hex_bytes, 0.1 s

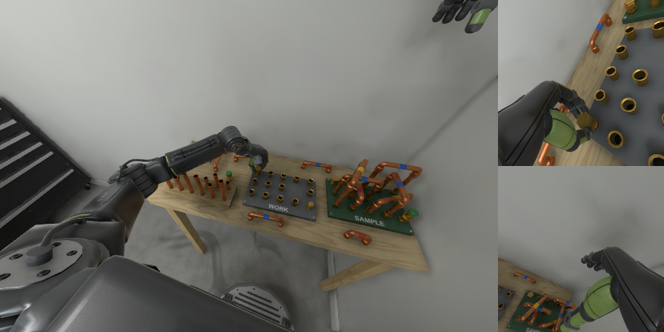R 341 36 362, 0 100 -1, 36 0 93, 96, tips 15 -12 123, 21 106 124, 4 106 125, -13 107 122, -28 104 102. L 37 520 465, -1 100 0, -78 0 -63, 19, tips 15 -29 124, 24 -64 125, 6 -64 125, -10 -40 61, -21 -40 56. Base. Camera 558, 0 74 68, 100 0 0

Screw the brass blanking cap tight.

8008008008008008000008008008008008008008008008008008008008008008008008008008017FEA1EF6A8007EC7F980080080080080D7FA8018007EA800800800800800800
